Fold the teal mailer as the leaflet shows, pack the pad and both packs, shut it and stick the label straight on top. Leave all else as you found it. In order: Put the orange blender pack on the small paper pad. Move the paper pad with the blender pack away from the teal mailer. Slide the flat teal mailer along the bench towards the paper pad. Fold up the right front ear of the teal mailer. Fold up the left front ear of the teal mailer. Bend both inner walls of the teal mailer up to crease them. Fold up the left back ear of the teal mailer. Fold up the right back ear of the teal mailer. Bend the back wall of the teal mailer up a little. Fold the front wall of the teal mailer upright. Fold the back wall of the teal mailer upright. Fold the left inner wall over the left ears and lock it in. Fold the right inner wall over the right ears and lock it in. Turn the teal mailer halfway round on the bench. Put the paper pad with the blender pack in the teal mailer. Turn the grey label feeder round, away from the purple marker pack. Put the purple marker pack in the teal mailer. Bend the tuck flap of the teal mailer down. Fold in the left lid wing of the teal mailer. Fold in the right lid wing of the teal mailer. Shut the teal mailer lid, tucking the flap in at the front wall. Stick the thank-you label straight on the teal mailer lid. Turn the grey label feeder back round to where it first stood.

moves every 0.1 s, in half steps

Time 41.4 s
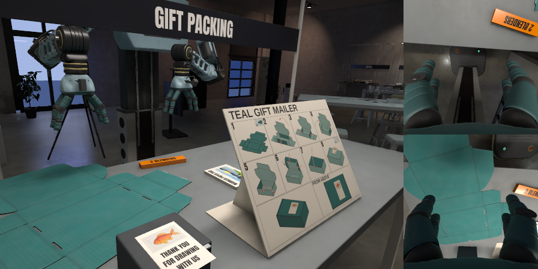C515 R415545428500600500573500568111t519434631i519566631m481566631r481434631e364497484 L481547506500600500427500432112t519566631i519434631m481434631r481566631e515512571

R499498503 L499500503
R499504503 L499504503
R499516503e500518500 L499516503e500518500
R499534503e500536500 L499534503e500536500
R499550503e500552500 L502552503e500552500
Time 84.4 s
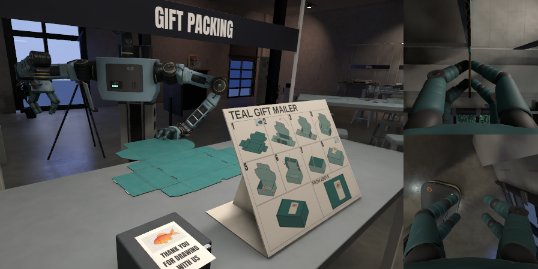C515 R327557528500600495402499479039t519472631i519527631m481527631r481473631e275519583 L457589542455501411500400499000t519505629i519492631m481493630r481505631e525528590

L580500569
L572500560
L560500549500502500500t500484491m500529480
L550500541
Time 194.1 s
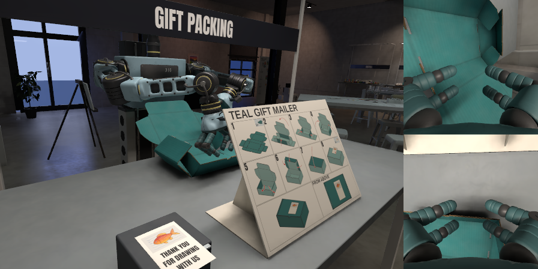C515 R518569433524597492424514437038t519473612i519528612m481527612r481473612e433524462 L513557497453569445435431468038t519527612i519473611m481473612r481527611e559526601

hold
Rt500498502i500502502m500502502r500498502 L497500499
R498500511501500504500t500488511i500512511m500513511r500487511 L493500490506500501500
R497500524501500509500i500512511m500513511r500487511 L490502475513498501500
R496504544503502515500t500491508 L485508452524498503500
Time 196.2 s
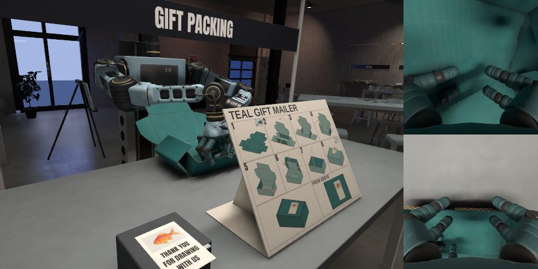C515 R517578446510599495421505438063t519461623i519540623m481540624r481460624e436527465 L509589481456583466435444449035t519527612i519476610m481475609r481527611e553536573

R488492522500500507500 Li500495503
R490496524501500509500 Lm500495504
R490502524501500509500t500498500 Li500494504
R491512523500500507500i500499500 Li500493504m500494504
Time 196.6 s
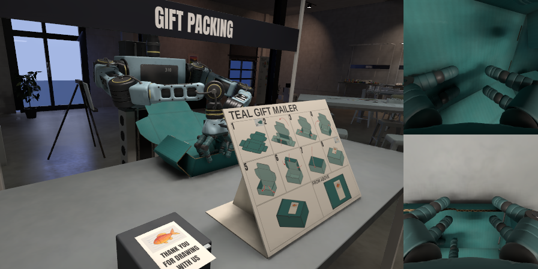C515 R515577450506600494421501439063t519461623i519540623m481540624r481460624e436527465 L509588481456583466434445449036t519527612i519475610m481475610r481527611e553536573

R492524520 Li500493504m500494504
R491534516502500503500 Li500493504m500493504
R491540511504500502500i500499501 L498508501i500492504m500493504
R491542508 Lm500493505
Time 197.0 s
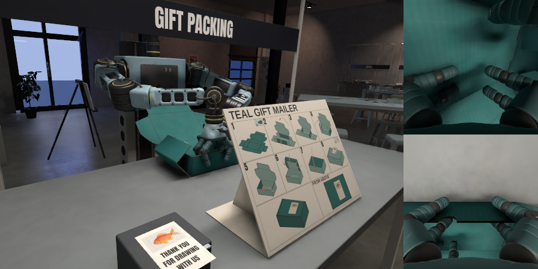C515 R514583453504600496421500439064t519459623i519540624m481540624r481460624e436529465 L509588481456583466434445449036t519527612i519475611m481475611r481527611e553536573

R493544504501500502500 Li500491504m500492505
R497538502
R498532501t500501501 Li500491504
R498522501 L498498501m500491504
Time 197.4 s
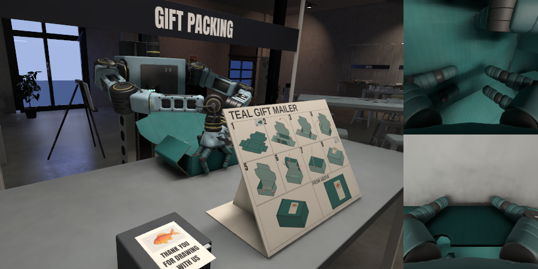C515 R513589454503600496421500439064t519459624i519539624m481540623r481460623e436532466 L509588481456583466434445449037t519527612i519474611m481474611r481527611e553536573

L499480503498500504500i500490504
Ri500500499 L502446506498500508500
L503408512502500513500
L500380524508500519500i500501498m500501498
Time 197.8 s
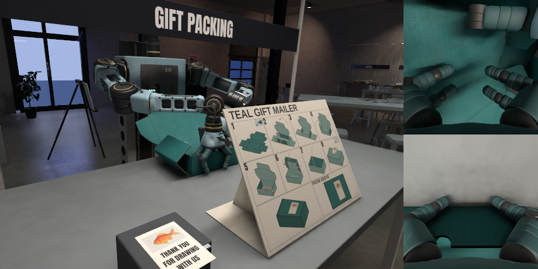C515 R513589454503600497421500439063t519460624i519539623m481541623r481460623e436532467 L509578482453581466437442449043t519527612i519468615m481468615r481527611e554534574

Rm500499501 L496372537517498525500i500504497m500504497
Rt500501499 L491384559523498535500i500504497
L485406582529498543500m500502498e516480542
L480438603532496548500
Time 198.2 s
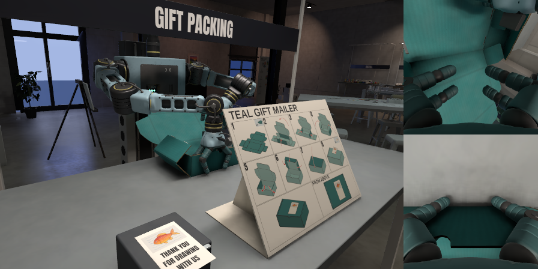C515 R513589454503600497421500439062t519461623i519539623m481540623r481460623e436532467 L507560493438574475450438440039t519527612i519472612m481472612r481527611e556529579

Ri500501500 L475468613539496551500i500501499
L474492602536496546500
Rm500498502r500499502 L479508579533498538500
Rt500499500 L486510548521500524500
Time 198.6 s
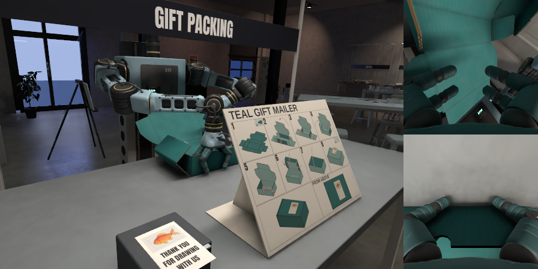C515 R513589454503600497421500439063t519461623i519540623m481540623r481460623e436532467 L503557508423562485466440428038t519527612i519473612m481473612r481527611e558530591

hold
hold
hold
L500510500
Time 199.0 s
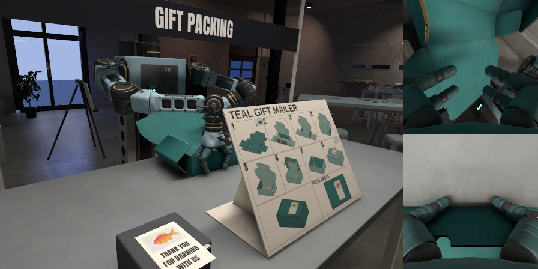C515 R513589454503600497421500439063t519460623i519540623m481540624r481460624e436532467 L503558511419558488469442425038t519527612i519473611m481473612r481527611e558531593

L500520500
L502532496503502501500
L503536493
Ri500500501 L504530492
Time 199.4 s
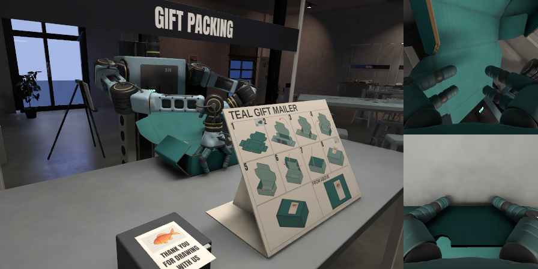C515 R513589454503600497421500439063t519460623i519540623m481540624r481460624e436532467 L503563510419558490469442425038t519527612i519473611m481473612r481527611e557533592

Rm500498501 L506522494
Rr500499501 L506512491
L510506486
L519502471
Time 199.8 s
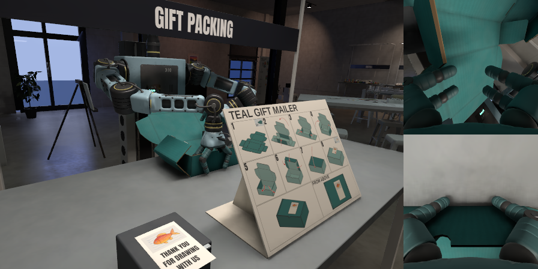C515 R513589454503600497421500439063t519460623i519540624m481540624r481460624e436532467 L505565508419558490469443424038t519527612i519473611m481473612r481527611e557534590

L527500458
L528502452
Rt499499501 L525506454
Ri500500499 L523510458i500498501
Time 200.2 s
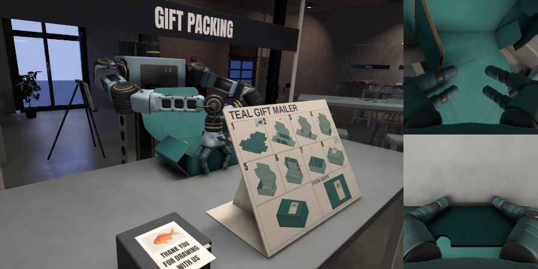C515 R513589454503600497421500439064t518460624i519540624m481540624r481460624e436532467 L510565501419558490468443424036t519527612i519475610m481473612r481527611e556534584

L520514462i500497502
Rm500497501 L518516466i500496502
L517518472i500496503
L514514478497500499500i500495503
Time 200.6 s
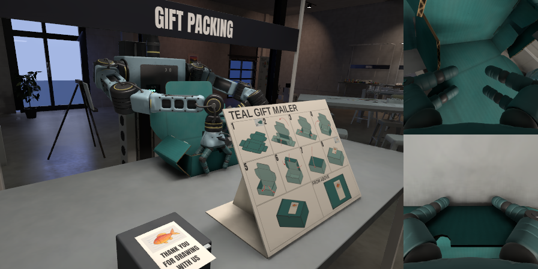C515 R513589454503600497421500439064t518459624i519540623m481540624r481460624e436532467 L513567496419558490468443424036t519527612i519475610m481473611r481527611e554535577

Rt501501500 L510512483493500497500
Rt501501499m500497500 L507512488479500487500i500495503e505494511
L507514488467500476500i500495502
L508514490458500470500i500494502
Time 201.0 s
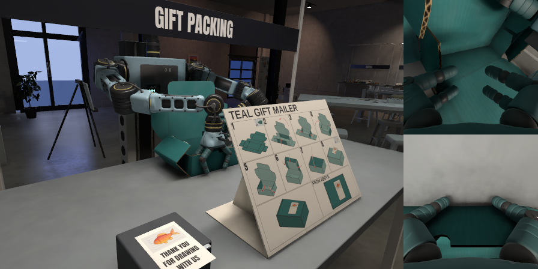C515 R513589454503600497421500439063t519460623i519540623m481540623r481460624e436532467 L515569493425564483462438431037t519527612i519474611m481473611r481527611e555534578

L510514491455500470500
L514512486457500471500
L518510483459500472500i500493503
L518506480464500476500
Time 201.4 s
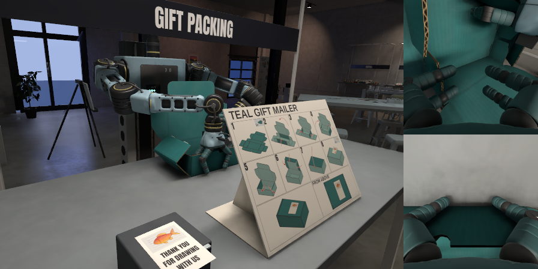C515 R513589454503600497421500439063t519460623i519540623m481540623r481460624e436532467 L518570490437570467450431447039t519527612i519472613m481474611r481527611e556533584

L518504480472500480500
Rr500499500 L519504478478500486500i500500499
Rm500497501 L519506478486500490500i500502498m500497502
L515508480491500494500
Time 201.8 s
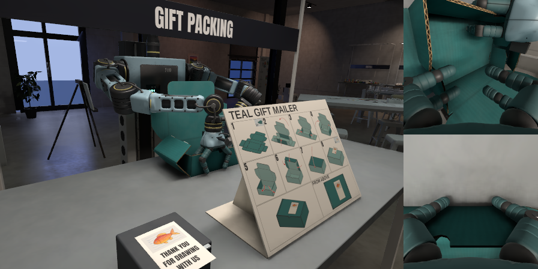C515 R513589453503600497421500439063t519460623i519540623m481540623r481460623e436532467 L521571487443571459445430455040t519527612i519471613m481476610r481527611e556533585

Rr500499501 L513510484m500495503
L507512488
L500514493m500495503
Rr500500501 L492516491m500495502
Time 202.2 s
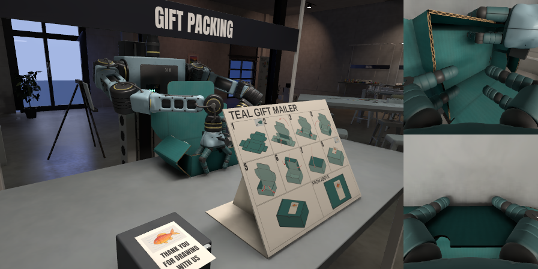C515 R513589454503600496421500439063t519460623i519540623m481540623r481460623e436532467 L522571484444572458443430456036t519527612i519475610m481475611r481527611e556534584

L485516488i500497502m500494502
L484516487i500496503m500493503
L484516487i500494503m500492503
L489516491i500493504m500491504
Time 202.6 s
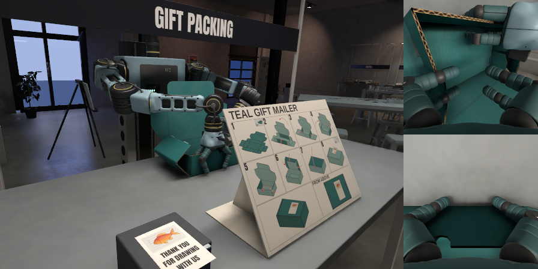C515 R513589454503600496421500439063t519460623i519540623m481540623r481460623e436532467 L520572483445573458443431455034t519527612i519477609m481475610r481527611e556534582

Li500492504m500491504
Li500491504m500491504
Rm500498501 Li500491504m500490504
Rr500501501 L500514500496502505500i500490505
Li500489505m500490504
Lm500490504
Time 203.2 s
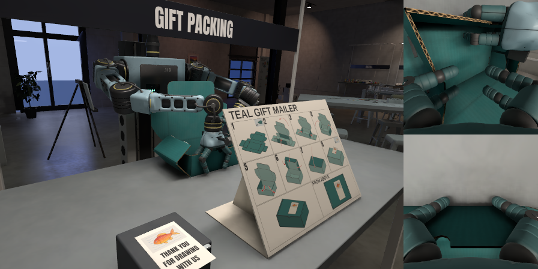C515 R513589454503600496421500439063t519460623i519540623m481540623r481459623e436532467 L519572482446573458443431455035t519527612i519476611m481474611r481527611e556534581

R500510500 Li500489504m500490504
R502502499 Li500489504m500489504
R501490497 Li500488504
R501464494
R500436493t500505495i500493493m500494493r500507494e497468488
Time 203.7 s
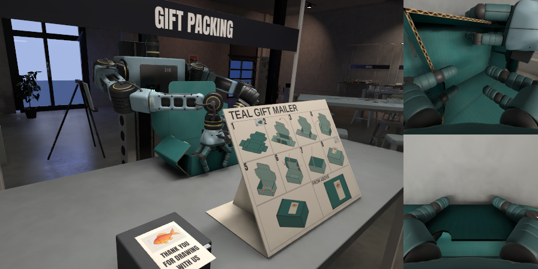C515 R513585453503600496421500439063t519460623i519540623m481538624r481460624e436532466 L519571482446573458443431455037t519527612i519474611m481473612r481527611e556534581

R494410492502500499500t500507493m500495493r500506493e489456483 Li500488504
R484400491504500495500i500494493m500496493r500505493 L500518500m500490503
R459400489514500488500t500505495i500495495m500496494r500505494
R435410486523500477500t500504499i500493498m500494498r500507498
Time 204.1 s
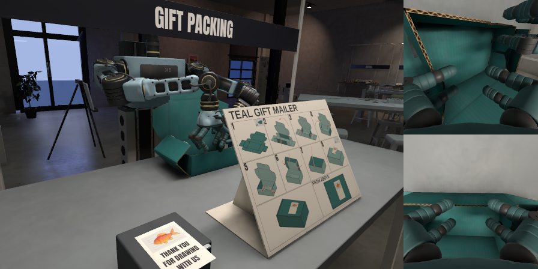C515 R511571452506600498421504439048t519468616i519532616m481532616r481467617e432525462 L519571482446573458443431456038t519527612i519473611m481472612r481527611e556534581

R407424480535500467500t500514495i500480492m500480492r500520492
R388438477543498459500t500504498i500494498m500494498r500506498
R376464473549498450500t500498499i500504500m500504499r500496499 Li500488504
R373488472551498444500 Lm500491502
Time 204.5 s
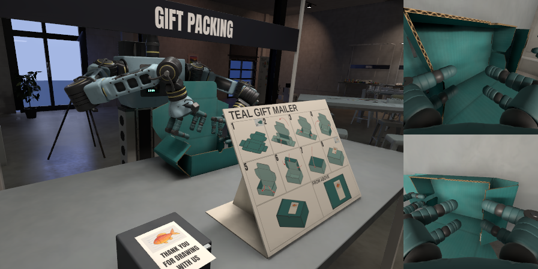C515 R491559449533592523428540444036t519473613i519525613m481525613r481475613e407529455 L519571482446573458442431456038t519527612i519473611m481472612r481527611e556534581

R377518472554500440500e317548525
R387538472553500435500e337540540
R413562482553500435500t500499500r500499500
R440576490550500438500
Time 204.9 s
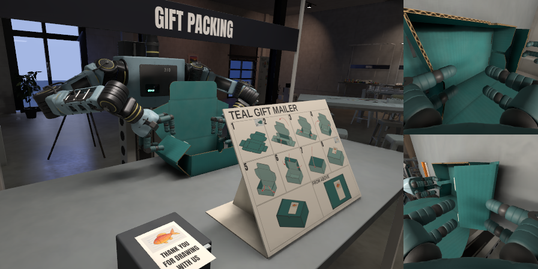C515 R473565446562562548451578462043t519470614i519529614m481530614r481470614e378537460 L519571482446573458442431456039t519527612i519473612m481472612r481527611e556534581

R471576500540502449500
R491564504528502462500 Lm500491502
R502540506515502480500
hold
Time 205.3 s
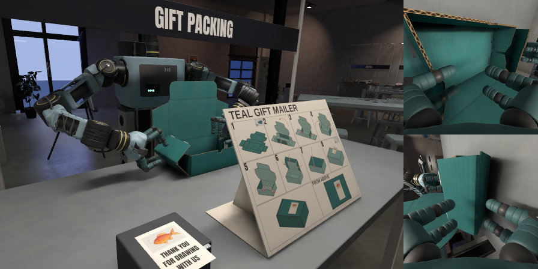C515 R471573446573540556469592475043t519470614i519529614m481530614r481470614e374545466 L519571482446573458442431456039t519527612i519473612m481472612r481527611e556534581

hold
Lm500491502
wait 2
R503502501500500500500
R516504509t500501500m500499500 Li500489503
R537510523500498500500
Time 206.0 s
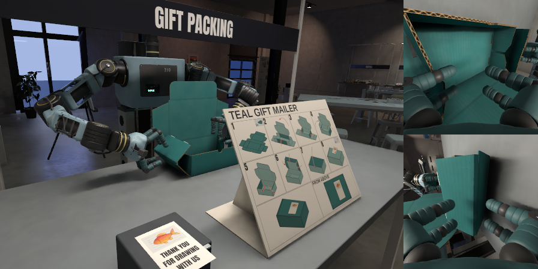C515 R471574447573539556469592476043t519470614i519529614m481530614r481470614e374546466 L519571482446573458442431456039t519527612i519473612m481473612r481527611e556534581

R548510532499498503500
R548506532496498505500
R538500528488500515500
R533496524479500529500
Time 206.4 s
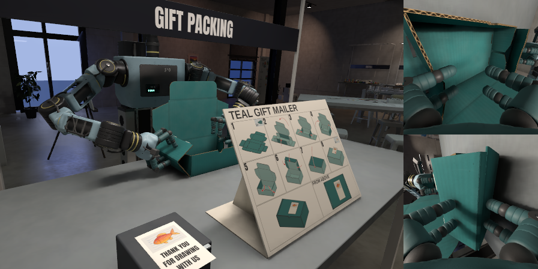C515 R478575451572541556468591475042t519471614i519529614m481529614r481470614e378547465 L519571482446573458442431455038t519527612i519473612m481473611r481527611e556534581

R532494522469500540500
R533494524464500546500m500501500
R534496525463500549500t500500499i500499499m500500499r500501499 L504516502
R534500525461500550500 L504510499501502509500
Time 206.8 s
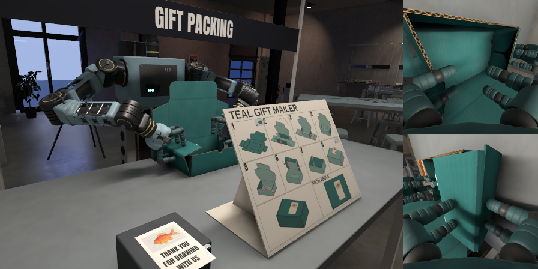C515 R483575456557568545446573458042t519471614i519530614m481529614r481470614e382542461 L519571482446573458442431455038t519527612i519473612m481473611r481527611e556534581

R531506520460500551500t500501499i500497499m500497499r500503499 L504506499502502511500
R522512514458500555500t500503499i500494498m500495498r500505498 L504502499505502511500
R513518508458500555500m500495499r500505499 L501500502502502511500
R505520504458500552500t500503499i500495498m500495498r500505498 L499500503i500491502
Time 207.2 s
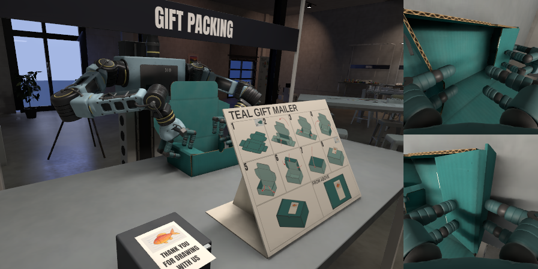C515 R487578458532591526428541444037t519473612i519526612m481526612r481474612e395538457 L520571482443572460445431453041t519527612i519470614m481471613r481527611e555534580

R501522502459500550500t500502498i500496498 Li500492501m500493501
R499526503460500548500t500502498i500497498m500497498r500503498e580476497 Li500493500
R497528502464500546500t500503498i500496498m500497498r500503498 Li500494499m500494500
R494528499469500543500t500498500i500503500m500503500r500496500 Li500495499
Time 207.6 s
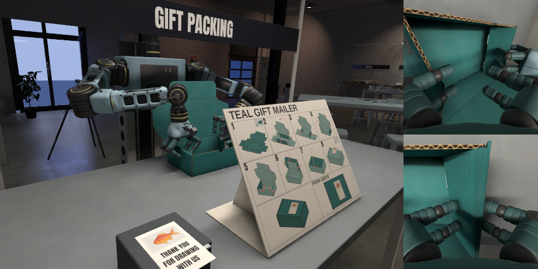C515 R486582457504600503421505439030t519476610i519523610m481522610r481478610e408534456 L520571482442571461446430454041t519527612i519470614m481471613r481527611e555534580

R493528497476500533500t500499499i500503499m500503499r500496499 L497504502i500495499
R493526497484500523500m500504499 Li500495499m500494500
R491524497492500510500t500501499i500499499m500496498r500503498 Li500495499m500495500
R492516498502498499500t500502499i500496498m500493497r500506497 Li500495499
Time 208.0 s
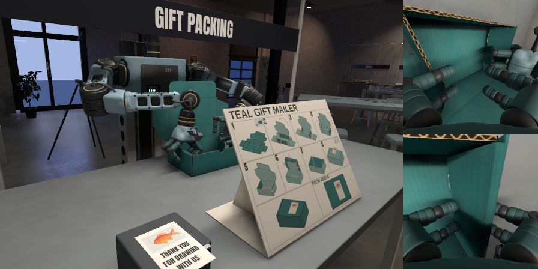C515 R485586456489599492422486439033t519475609i519525609m481525609r481476609e415533458 L520571482442571461446430454040t519527612i519472613m481472612r481527611e555534580

R491514497506500491500t500503499i500495498m500492498r500507498 Li500495499
R492512496508500490500r500506499 Li500495499
R492512496508500490500t500502499i500497499m500496499r500505499
R492508496t500502499i500497499m500496499r500505499
